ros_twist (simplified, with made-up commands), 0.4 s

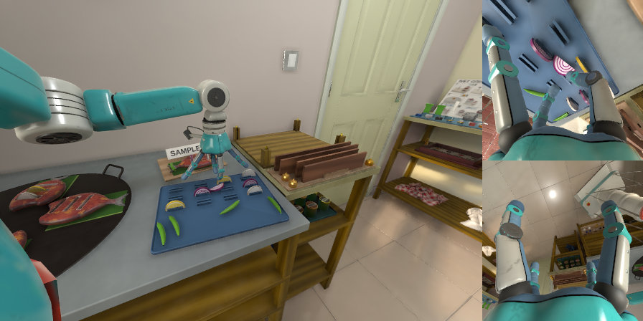R 302 -379 423, 0 0 -100, 0 100 0, 126, tips 0 -73 123, 72 0 123, 0 72 123, -72 0 123. L 442 397 65, -1 1 -100, 46 89 0, 19, tips 0 16 123, 92 0 112, 0 -16 123, -91 0 113. Base. Head 40 27. Camera 147 59 333, 68 57 -45, 64 -77 0

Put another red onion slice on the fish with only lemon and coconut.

right_twist: {linear: {x: 0.001, y: 0.000, z: 0.000}, angular: {x: 0.00, y: 0.00, z: 0.00}}
right_gripper: {position: 0.126}
right_thumb: {thumb_x: 0.000, thumb_y: 0.000, thumb_z: 0.000}
right_index: {index_x: 0.000, index_y: 0.000, index_z: 0.000}
right_middle: {middle_x: 0.000, middle_y: 0.000, middle_z: 0.000}
right_ring: {ring_x: 0.000, ring_y: 0.000, ring_z: 0.000}
left_twist: {linear: {x: 0.006, y: -0.005, z: -0.019}, angular: {x: 0.00, y: 0.00, z: 0.01}}
left_gripper: {position: 0.019}
left_thumb: {thumb_x: 0.000, thumb_y: 0.000, thumb_z: 0.000}
left_index: {index_x: 0.000, index_y: 0.000, index_z: 0.000}
left_middle: {middle_x: 0.000, middle_y: 0.000, middle_z: 0.000}
left_ring: {ring_x: 0.003, ring_y: 0.000, ring_z: 0.002}
cmd_vel: {linear: {x: 0.000, y: 0.000}, angular: {z: 0.000}}
head: {pan: 0.00, tilt: 0.00}
